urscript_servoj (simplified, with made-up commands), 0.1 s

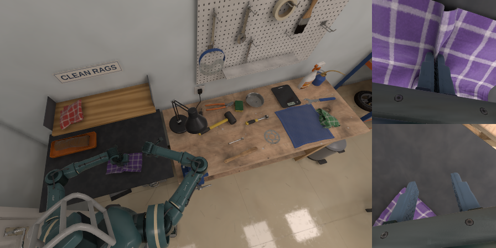R joints 83 45 -88 109 -108 80 -76, 481 -163 107, 24 4 -97, -60 -78 -18, 50. L joints 79 23 -98 90 79 -78 71, 461 64 17, 0 1 -100, 2 -100 -1, 3. Torso joints 474. Base. Camera 59 -371 1218, 47 -3 -88, -14 -99 -4
right: servoj([1.4426, 0.7784, -1.5425, 1.9014, -1.8840, 1.4038, -1.3256])
right: rq_move(139)
left: servoj([1.3786, 0.3934, -1.7059, 1.5722, 1.3839, -1.3690, 1.2307])
left: rq_move(248)
set_torso([0.474])
set_base([0.000, 0.000, 0.0000])

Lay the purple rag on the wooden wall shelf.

left: servoj([1.4089, 0.4004, -1.6886, 1.6006, 1.3952, -1.4022, 1.2459])
left: rq_move(255)
set_base([0.000, 0.000, 0.0001])
